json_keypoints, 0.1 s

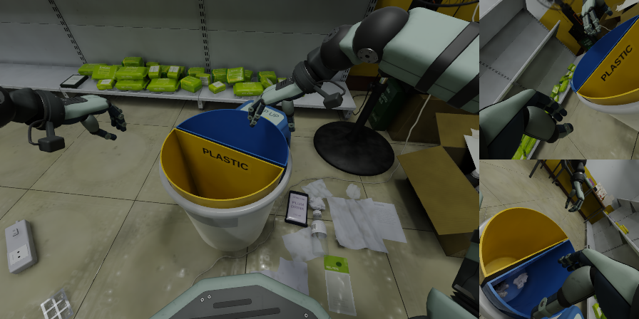R 512 -125 471, 0 2 -100, 32 95 2, 81, tips 12 -9 104, 18 85 105, 3 87 105, -11 88 102. L 515 230 480, 21 -14 -97, -81 54 -25, 14, tips 12 -26 105, 17 -52 105, 4 -53 106, -11 -53 102. Base. Head -6 48. Camera 131 -8 783, 66 -7 -74, -10 -99 0
{"right": {"points": [511.8, -127.0, 591.0, 496.2, -172.1, 470.0, 528.4, -76.9, 472.1], "thumb": [12.5, -8.9, 103.7], "index": [17.9, 85.4, 105.5], "middle": [3.3, 87.4, 105.4], "ring": [-10.7, 88.2, 102.2]}, "left": {"points": [489.6, 246.7, 596.2, 501.1, 239.0, 475.8, 528.4, 220.8, 484.4], "thumb": [12.4, -25.8, 104.6], "index": [17.4, -52.1, 105.4], "middle": [3.6, -52.5, 105.6], "ring": [-10.7, -53.2, 102.1]}, "base": [0.0, 0.0, 0.000], "head": [-0.103, 0.836]}

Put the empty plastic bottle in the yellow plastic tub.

{"right": {"points": [505.6, -135.5, 590.4, 491.4, -183.4, 470.3, 517.8, -86.5, 470.5], "thumb": [12.5, -9.1, 103.7], "index": [17.9, 87.3, 105.4], "middle": [3.3, 87.7, 105.7], "ring": [-10.6, 88.4, 102.1]}, "left": {"points": [489.6, 246.8, 596.1, 500.9, 239.3, 475.6, 528.6, 220.9, 484.3], "thumb": [12.4, -25.5, 104.8], "index": [17.4, -52.3, 105.4], "middle": [3.6, -52.7, 105.7], "ring": [-10.7, -53.6, 102.2]}, "base": [0.0, -0.1, 0.000], "head": [-0.105, 0.837]}
